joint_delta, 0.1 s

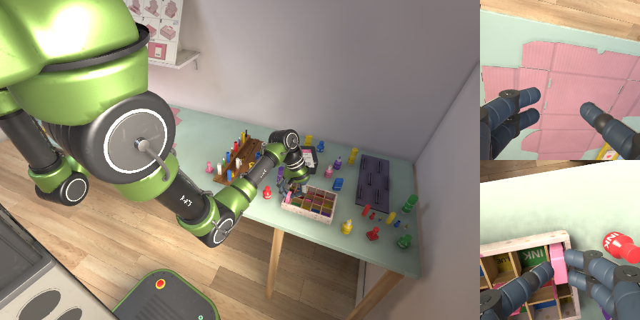R joints 5 14 89 -33 -95 -106, 556 -308 71, 0 11 -99, -9 99 11, 9, tips 0 -13 144, 12 12 146, -12 13 145. L joints 18 -8 132 -50 -101 -108, 378 429 194, 17 23 -96, -28 94 17, 39, tips 0 29 145, 12 -27 146, -12 -27 146. Torso joints 651. Base. Camera -44 -506 792, 61 42 -67, 56 -83 -1

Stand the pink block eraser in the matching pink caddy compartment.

R500500500500500500501t500499500i500501500m500501500 L500500500500500500501t500500500i500500500m500500500
